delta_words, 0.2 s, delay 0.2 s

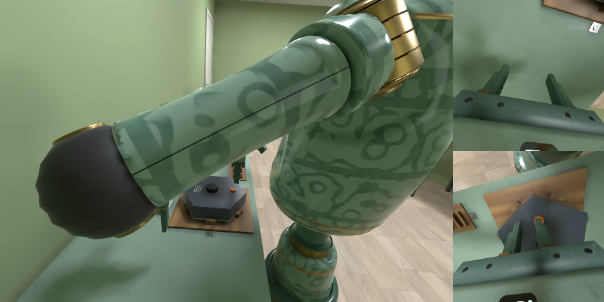R 63 391 685, 2 100 0, -4 0 -100, 26. L -175 390 417, 0 100 0, 100 0 -4, 70. Base. Camera 512, 2 38 92, 100 -6 0

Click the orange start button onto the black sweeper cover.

R right 44 up 48 away 73 tipleft 1 L right 0 B500500500
